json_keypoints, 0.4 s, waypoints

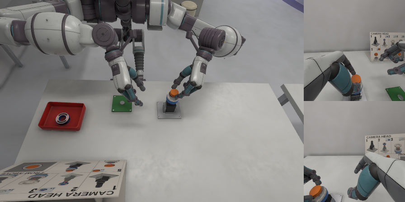R 681 84 185, 12 58 -80, 99 -16 3, 35, tips 21 20 153, 21 97 155, 8 54 93. L 646 242 166, 8 -55 -83, -99 -10 -2, 17, tips 23 -31 153, 23 -82 155, 9 -56 79. Camera 1071 64 720, -56 10 -83, 6 100 8
{"right": {"points": [666.0, 13.9, 281.5, 653.6, 88.0, 184.0, 707.9, 79.1, 185.9], "thumb": [21.2, 19.9, 152.8], "index": [21.5, 96.7, 154.7], "middle": [8.3, 54.0, 92.9]}, "left": {"points": [637.5, 307.9, 265.8, 628.0, 240.5, 165.2, 665.0, 244.2, 166.1], "thumb": [23.4, -31.2, 153.1], "index": [22.8, -82.1, 154.7], "middle": [8.8, -55.5, 79.0]}}

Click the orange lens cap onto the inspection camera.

{"right": {"points": [665.8, 13.6, 281.5, 653.5, 87.7, 184.0, 707.6, 78.8, 185.8], "thumb": [21.2, 20.1, 152.8], "index": [21.3, 96.7, 154.6], "middle": [8.3, 54.1, 93.1]}, "left": {"points": [637.2, 308.2, 266.9, 623.9, 240.4, 166.3, 668.6, 244.8, 167.4], "thumb": [23.7, -24.5, 153.2], "index": [22.2, -88.9, 154.9], "middle": [8.8, -55.0, 81.0]}}
